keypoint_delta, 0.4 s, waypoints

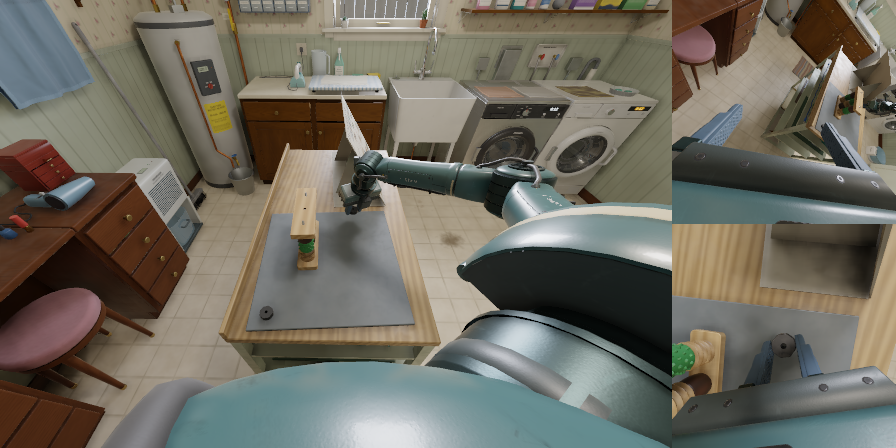R 56 503 586, -13 94 33, 93 0 37, 31. L -523 226 -29, 0 64 77, 89 -35 29, 110. Base. Head -32 44. Camera 573, 0 70 72, 100 0 0

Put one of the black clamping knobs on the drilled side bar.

R418387452504500495481500495 L500500500 B500500500 E500500
